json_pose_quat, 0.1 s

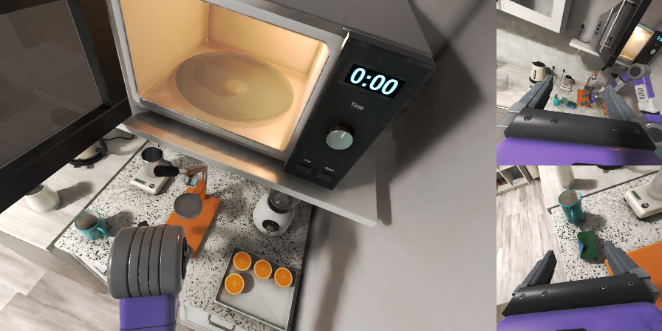R 477 -196 154, 61 43 -67, 58 -82 0, 92. L 295 263 585, 67 -74 -8, -72 -67 16, 94. Camera 127 -261 959, 50 -41 -76, -44 -88 18
{"right": {"position": [0.477, -0.196, 0.154], "rotation": [0.122, -0.870, -0.277, -0.390], "gripper": 0.092}, "left": {"position": [0.295, 0.263, 0.585], "rotation": [0.323, 0.694, -0.243, 0.595], "gripper": 0.094}}

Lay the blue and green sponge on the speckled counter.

{"done": true}
